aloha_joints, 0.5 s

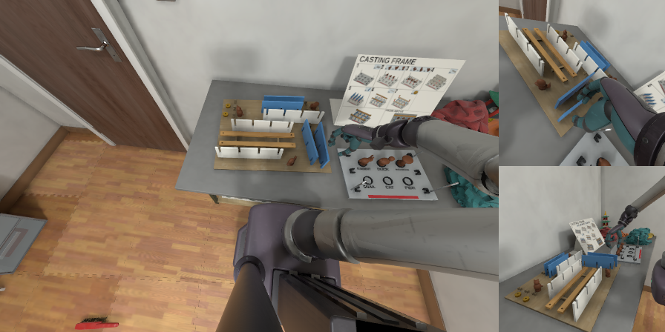R joints 95 24 64 117 24 49 -81, 385 -116 141, -10 17 -98, 82 57 2, 33, tips 15 23 124, 24 71 125, 6 71 125, -10 40 66, -22 39 60. Torso joints 606. Base. Camera 3 161 671, 44 6 -90, 14 -99 0
[1.663, 0.422, 1.113, 2.044, 0.412, 0.860, -1.412, 0.35, 0.015, 0.023, 0.124, 0.024, 0.071, 0.125, 0.006, 0.071, 0.125, -0.010, 0.040, 0.066, -0.022, 0.039, 0.060, 0.606, 0.000, 0.000, 0.000]

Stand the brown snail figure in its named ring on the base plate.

[1.339, 0.519, 1.116, 2.223, 0.411, 0.650, -1.337, 0.35, 0.015, 0.023, 0.124, 0.023, 0.070, 0.125, 0.006, 0.071, 0.125, -0.010, 0.040, 0.066, -0.021, 0.039, 0.060, 0.606, 0.000, 0.000, 0.001]
